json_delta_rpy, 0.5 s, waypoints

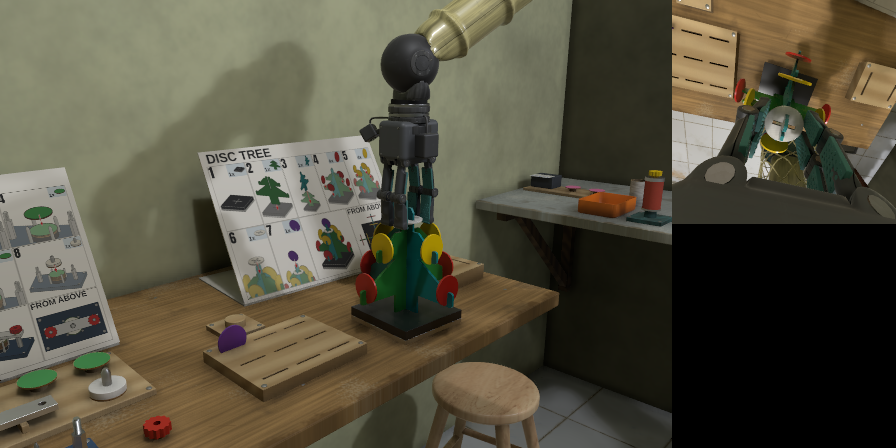R 624 111 188, 0 0 -100, -17 -99 0, 45. Camera 102 863 411, 65 -72 -25, -75 -67 -2

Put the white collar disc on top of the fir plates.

{"arm": {"position": {"x": 0.1, "y": 0.4, "z": -12.4}, "grip": 0.35}}
